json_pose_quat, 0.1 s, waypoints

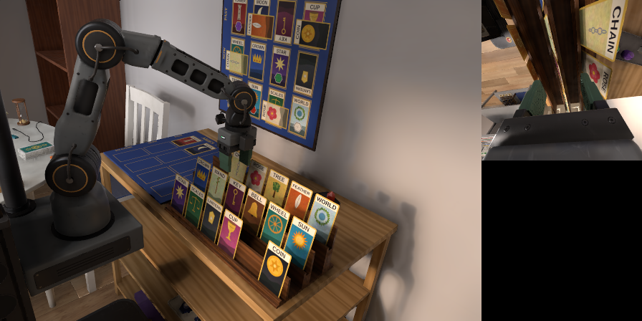R 422 -195 210, 0 2 -100, 100 -1 0, 60. Base. Camera -162 -832 635, 62 65 -44, 75 -66 6
{"arm": {"position": [0.422, -0.195, 0.210], "rotation": [0.006, -0.709, -0.705, -0.007], "gripper": 0.060}, "base": [0.000, 0.000, 0.000]}

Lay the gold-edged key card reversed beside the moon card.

{"arm": {"position": [0.414, -0.214, 0.194], "rotation": [0.003, -0.709, -0.705, 0.000]}, "base": [0.000, 0.000, -0.001]}
